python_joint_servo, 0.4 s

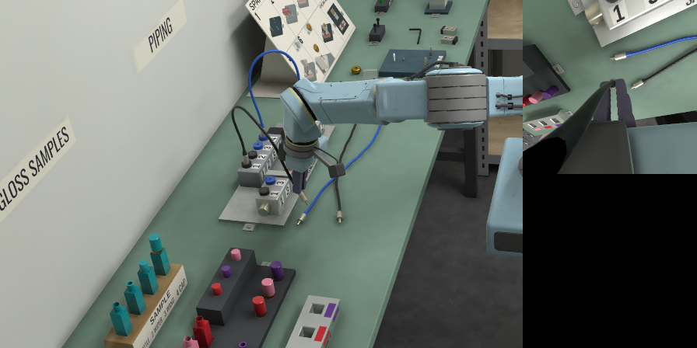R joints 109 -63 103 103 52 75 -37, 549 239 905, 18 3 -98, -19 -98 -6, 8. Torso joints 491. Base. Camera -4 1584 1901, 35 -76 -55, -93 -33 -15
arm.servo_j([1.903, -1.107, 1.805, 1.797, 0.899, 1.311, -0.654])
arm.gripper.move(0.008)
torso.move(0.491)
base.move(0.000, 0.000, 0.000)

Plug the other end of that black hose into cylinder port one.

arm.servo_j([1.899, -1.138, 1.738, 1.826, 1.157, 1.076, -0.800])
arm.gripper.move(0.000)
